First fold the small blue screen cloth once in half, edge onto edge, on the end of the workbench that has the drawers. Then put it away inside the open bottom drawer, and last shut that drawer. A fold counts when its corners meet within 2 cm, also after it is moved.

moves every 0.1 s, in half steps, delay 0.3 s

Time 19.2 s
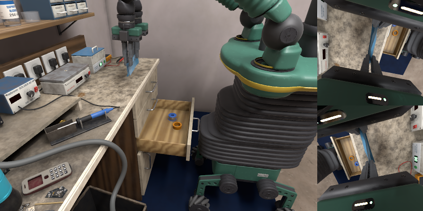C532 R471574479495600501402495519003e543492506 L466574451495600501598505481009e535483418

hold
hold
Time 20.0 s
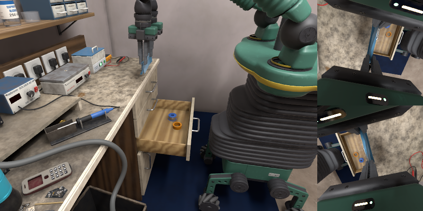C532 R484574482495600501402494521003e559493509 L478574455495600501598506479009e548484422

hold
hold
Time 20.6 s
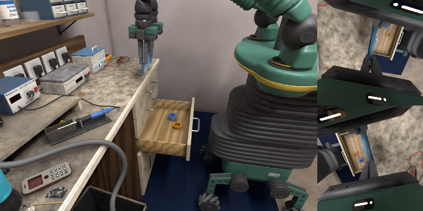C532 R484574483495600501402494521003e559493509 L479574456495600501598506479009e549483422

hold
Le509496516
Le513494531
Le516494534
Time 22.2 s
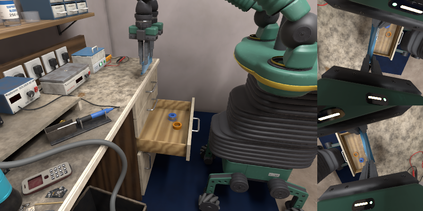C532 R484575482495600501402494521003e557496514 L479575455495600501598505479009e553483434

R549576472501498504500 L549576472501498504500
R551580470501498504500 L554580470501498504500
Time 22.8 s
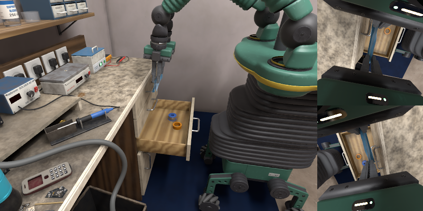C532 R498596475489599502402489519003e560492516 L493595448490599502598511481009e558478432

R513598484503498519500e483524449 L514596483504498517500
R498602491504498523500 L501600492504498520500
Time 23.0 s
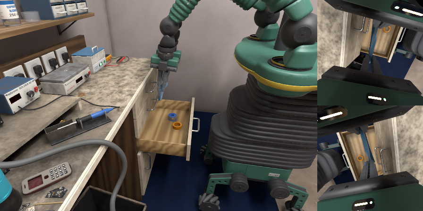C532 R504605472486599503403486518003e560492514 L499605445487599502597514482009e557478432

R485600497503500526500 L483600499503500526500
R471598503506500529500e490552398 L471598503505500530500
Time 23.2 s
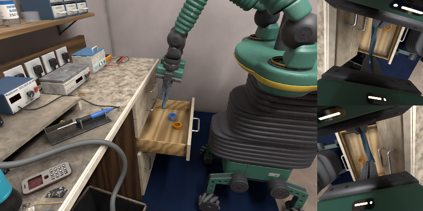C532 R506615470481598504403481517003e558494509 L502615442481598503597519483009e554481432

R464596507506500529500e485572421 L464598507506500532500
R460594508507500530500e476592460 L460596508506500532500e449608504
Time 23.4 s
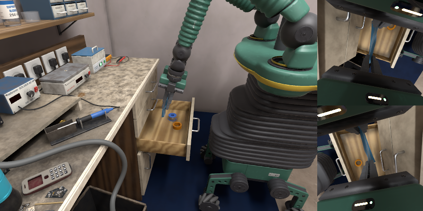C532 R506626469473596505405472517003e556498502 L501626441474596504595527484009e549486432

R457594508506500532500e473608489 L457596508506500532500e458618509
R455590506503500531500 L458594509506500529500e472622516
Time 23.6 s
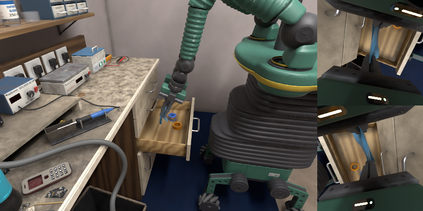C532 R503637469463593507409463516003e555503492 L498637442463593506591537484008e543495433

R458584506503500526500 L461586509505500522500
R461576507501500517500 L465578508503500516500
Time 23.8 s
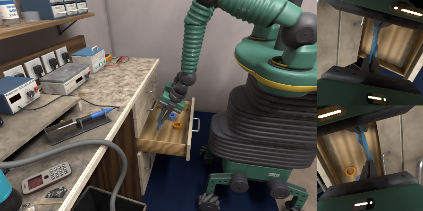C532 R499647470454588509413453515003e553513487 L494647442453588508587548485008e538507434

R468566506501500507500 L471570506500500506500
R483556504499500498500 L483558504499500496500
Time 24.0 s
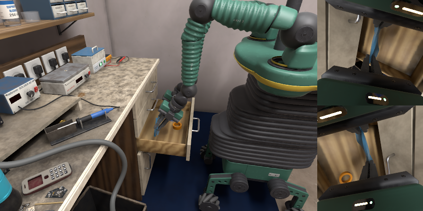C532 R495657470446583510418445514003e550525486 L490657443445583510582556486008e534520436

R503538500498500491500 L506540500498500488500
R521524498497500484500 L526526497496500483500
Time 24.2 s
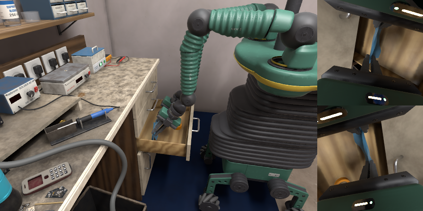C532 R492665471442581510420441514003e550536486 L487665443441580510579560486008e533531436

R530518495497500481500 L533518496496500480500
R532518494494500481500 L532518494496500480500
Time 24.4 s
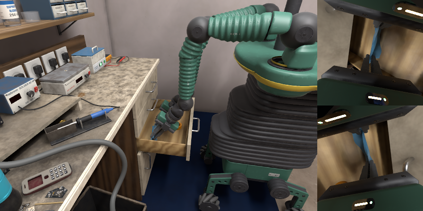C532 R491671471444582510419443514003e550542486 L486671444443582510581557486008e533537436

R529516494494500481500e498496501 L532518494497500481500
R529516497497500481500e498500501 L530516495496500483500
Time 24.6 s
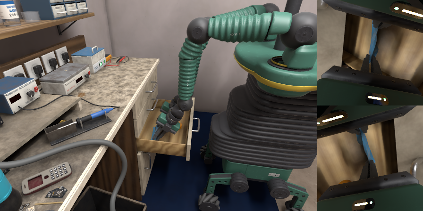C532 R494673470449586509415449515003e551543486 L489673443449586508584552485008e533538437

R529514497499500483500e500498500 L529514494496500483500
R529512497497500484500e500498497 L527512495497500484500
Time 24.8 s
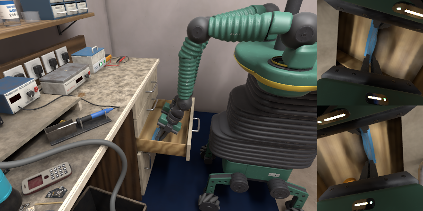C532 R498675470455589507412455515003e551543485 L493675443455589508588545485008e533537436

R526512497497500484500 L526510497497500484500
R526512497497500484500 L526512497497500484500
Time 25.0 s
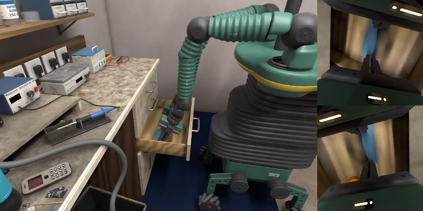C532 R501677469461592507409461516003e550543485 L496677442461592506591539484008e533537436

R523510496497500487500e498502507 L523510496498500486500
R516508497497500490515e498502507 L516508497498500488510
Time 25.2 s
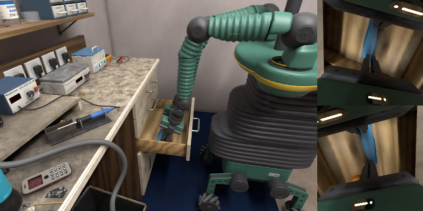C532 R504678469467594506407466516003e550542485 L499678441466594506593534484008e533537436

R507504499499500493500e498504507
R498498501500500497515 L498500501499500498510
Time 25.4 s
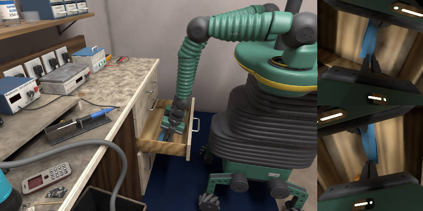C532 R507679468472596505406471516003e550543486 L502679441472596505594529484008e533537436

R493494504 L493496504
R490492503 L491490502
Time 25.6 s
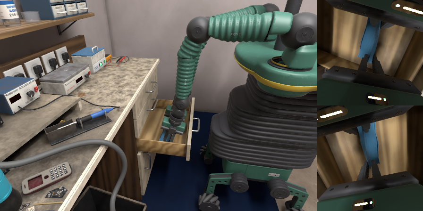C532 R508680468475597504405475516018e550543486 L504680441475597504595525484018e533537435

R491484502 L491482502
R496472501499500498507 L496472501500500500507
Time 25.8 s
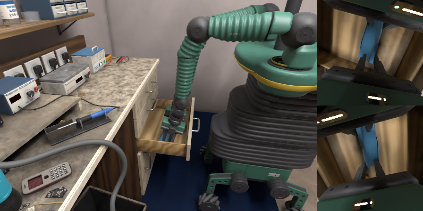C532 R508679468475597505405475516028e550543487 L503679441475597504595525484028e533537435

R502460499 L500460500
R504454499 L503454500
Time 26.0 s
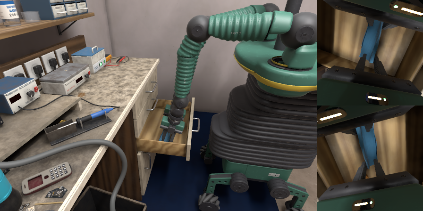C532 R507678468475597505405475516028e550543488 L502678441475597504595525484028e533536435

R507460499 L508460501
R510468499500500500500 L510470499
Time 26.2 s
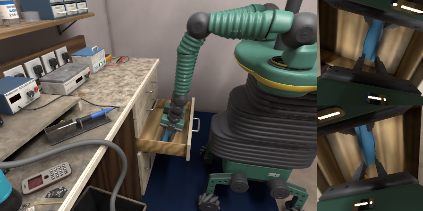C532 R507674468476597504404475517035e549540489 L502674441475597504595525484035e533533435

R507480499 L507480499
R506492500 L503490500
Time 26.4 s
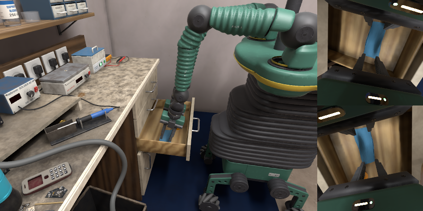C532 R508669468476597504405475516035e549534488 L503669441475597504595525484035e533528435

hold
R498500501
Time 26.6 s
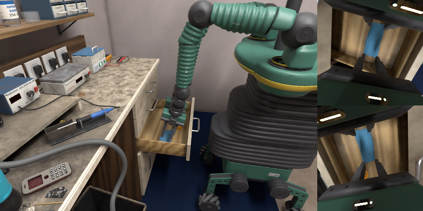C532 R509666468475597504405475516035e550530487 L504666441475597504595525484035e533524435

L500502500
hold
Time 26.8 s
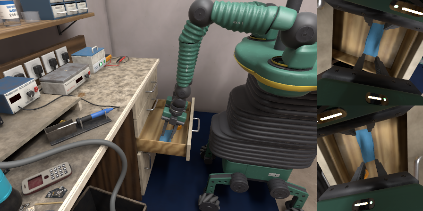C532 R509665468476597504405475516035e550529487 L504665441475597504595525484035e534523435

hold
hold
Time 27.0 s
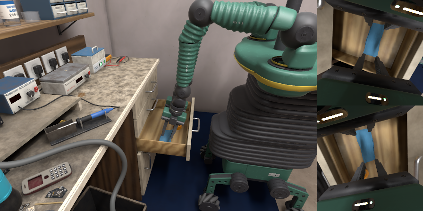C532 R509665468476597504405475517035e550529487 L504665441475597504595525484035e534523435

R497502503 L497500503
hold
L497500503
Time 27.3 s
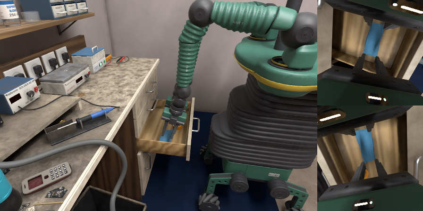C532 R509665468476597504405475517035e550529487 L504665440475597504595525484035e534523435

hold
hold
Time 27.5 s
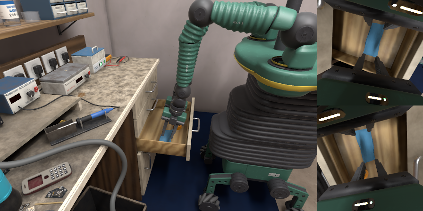C532 R509665468476597504405475517035e550529487 L504665441475597504595525484035e534523435

R501488504499500493496 L499486496499500496500
R502472506497500487487 L498468491498500491500
R506452508496500480500 L495446488497500487500
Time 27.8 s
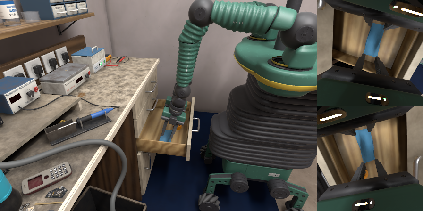C532 R509665468476597504405475517035e550529487 L504665441475597504595525484035e534523435

R518438509495500473492 L497430484496500483500
R545440509494500474500 L496416480496500480500
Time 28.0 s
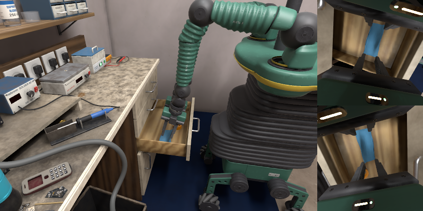C532 R509664468477597504404477517031e549528490 L504664440476597504596524484035e534521435

R570452509496500483496e508452543 L496408477496500477509
R589474506 L499404477496500480500e525430477
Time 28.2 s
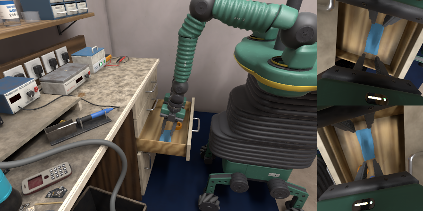C532 R510659469484599503403484517022e548526497 L504658439480598503597520483035e534516433

R599494505501500502500 L504406481497500484528e531432484
R596502505501500504500 L511416485498500488500e532438486
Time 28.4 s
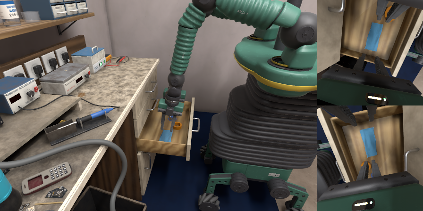C532 R514653470494600501402493517014e548522505 L503650437487599502598513483035e536508431

R588500505501500504500 L517426486499500493500e534442487
R582506507501500504491e518474438 L517432489499500496522
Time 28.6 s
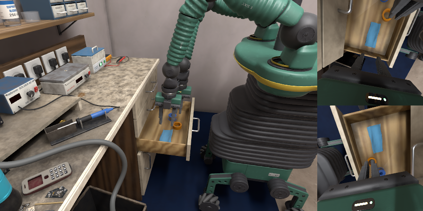C532 R523649471496600501402496517009e549516506 L503639434495600501598505483044e539500428

R577516508503500503500e497508500 L518436490
R565526505501502504500e481536537 L518440493499500498525
